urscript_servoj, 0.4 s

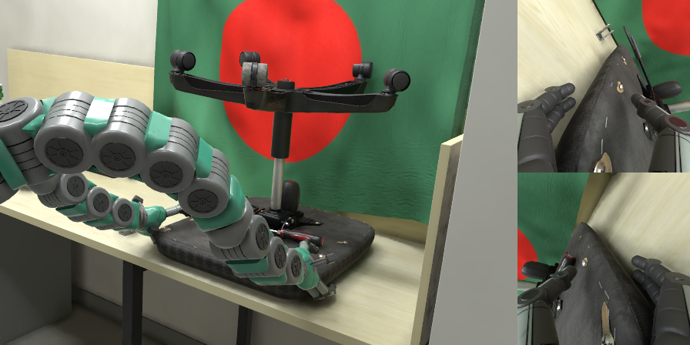R joints 11 20 28 20 108 12 -18, 791 -631 57, 93 -15 -35, -37 -52 -77, 79, tips 0 -47 145, 12 47 147, -12 50 148. L joints -63 23 26 16 6 -10 124, 871 -197 56, 91 -25 -34, 11 -63 77, 79, tips 0 48 145, 12 -48 146, -12 -49 147. Camera -406 -931 591, 90 36 -25, 39 -92 7
servoj([0.1999, 0.3550, 0.4928, 0.3453, 1.8786, 0.2114, -0.3056]) # right
rq_move(96) # right
set_thumb([0.000, -0.047, 0.145]) # right
set_index([0.012, 0.047, 0.147]) # right
set_middle([-0.012, 0.050, 0.148]) # right
servoj([-1.0987, 0.4070, 0.4542, 0.2714, 0.1020, -0.1746, 2.1657]) # left
rq_move(95) # left
set_thumb([0.000, 0.048, 0.145]) # left
set_index([0.012, -0.048, 0.146]) # left
set_middle([-0.012, -0.049, 0.147]) # left

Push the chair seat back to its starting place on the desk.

servoj([0.1623, 0.3555, 0.5116, 0.3418, 1.9075, 0.2076, -0.3242]) # right
rq_move(56) # right
set_thumb([0.000, -0.047, 0.146]) # right
set_index([0.012, 0.046, 0.147]) # right
set_middle([-0.012, 0.092, 0.135]) # right
servoj([-1.0962, 0.4078, 0.4533, 0.2719, 0.0980, -0.1755, 2.1719]) # left
rq_move(80) # left
set_thumb([0.000, 0.047, 0.145]) # left
set_index([0.012, -0.045, 0.146]) # left
set_middle([-0.012, -0.069, 0.143]) # left
